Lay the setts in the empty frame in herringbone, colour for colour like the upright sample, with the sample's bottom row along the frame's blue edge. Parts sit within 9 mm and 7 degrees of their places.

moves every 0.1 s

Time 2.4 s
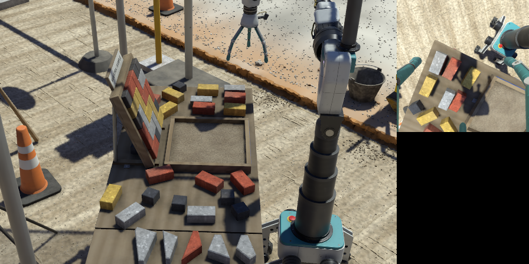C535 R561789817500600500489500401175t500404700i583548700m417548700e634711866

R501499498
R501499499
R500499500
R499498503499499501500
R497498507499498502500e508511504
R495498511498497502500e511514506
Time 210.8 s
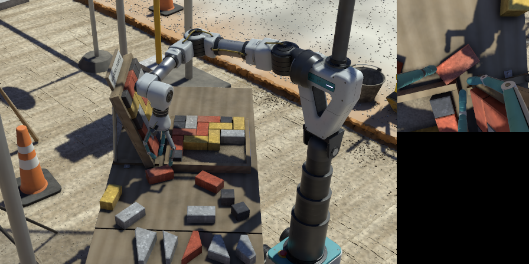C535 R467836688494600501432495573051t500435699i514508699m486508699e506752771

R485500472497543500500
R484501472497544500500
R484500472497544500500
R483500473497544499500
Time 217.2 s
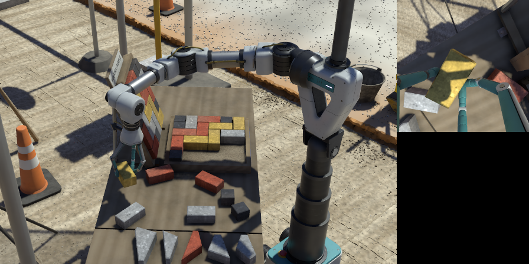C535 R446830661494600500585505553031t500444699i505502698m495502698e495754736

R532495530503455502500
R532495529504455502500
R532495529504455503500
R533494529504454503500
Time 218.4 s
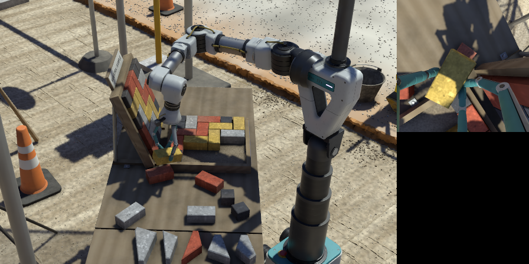C535 R475828690484599501450491586031t500444699i505501698m495501698e507749774

R532495529508455502500
R532496529508455502500
R532496529508455502500
R532497529509455502500
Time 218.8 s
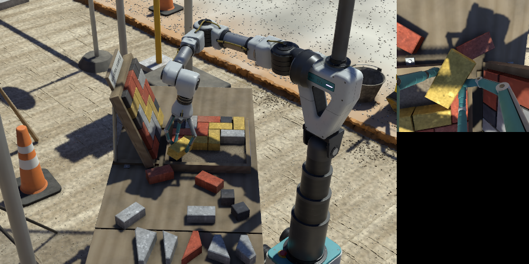C535 R483827699481598501418484555031t500444699i505501698m495501698e515748785

R531498529509457502500
R528499526509462502500
R523499521507468501500
R516498513505479501500
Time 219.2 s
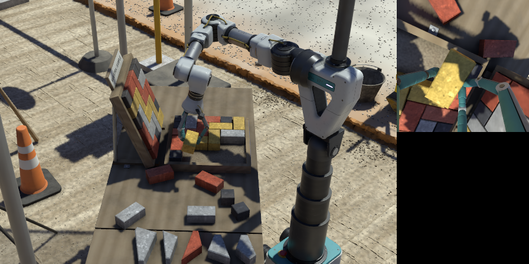C535 R493827708477597501403477509031t500444699i505501698m495501698e523746793

R509498506
hold
R502498500500500499500
hold
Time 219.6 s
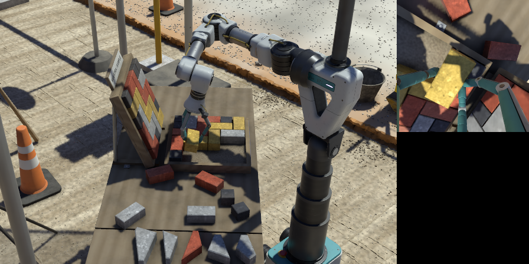C535 R494827709477597501403477503031t500444699i505501698m495501698e524745795

hold
R502510499500500499500
R502522499
R502528500499499499500
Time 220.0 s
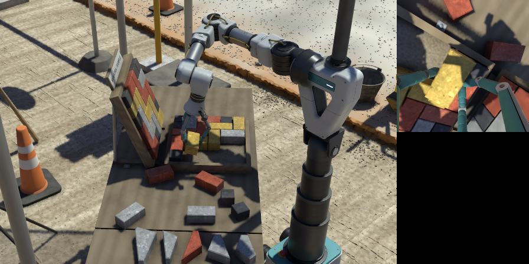C535 R494832709478598501402478503031t500444699i505501698m495501698e524746795

R502525502
R503521503
R502518502500500500500
R502516500
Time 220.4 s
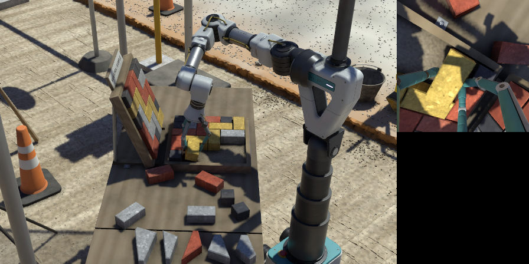C535 R494839710478598500402478503031t500444699i505501698m495501698e524746794

R502513499
R502508499
R502504500
R502501500
